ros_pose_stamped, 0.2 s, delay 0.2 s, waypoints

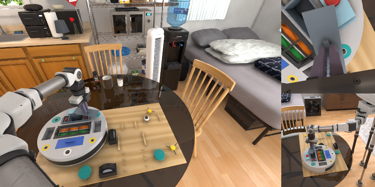R 845 58 139, -1 -1 -100, 83 -56 0, 7. Base. Camera 250 -32 656, 73 -30 -61, -37 -93 0
pose: {position: {x: 0.8452, y: 0.0582, z: 0.1388}, orientation: {x: 0.883, y: 0.469, z: -0.004, w: 0.002}}
gripper: {position: 0.0066}
base: {forward: 0.0000, left: 0.0000, turn_left: 0.000}

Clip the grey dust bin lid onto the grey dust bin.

pose: {position: {x: 0.8509, y: 0.1051, z: 0.1335}, orientation: {x: 0.805, y: 0.594, z: -0.001, w: 0.000}}
gripper: {position: 0.0000}
base: {forward: -0.0005, left: 0.0002, turn_left: 0.000}
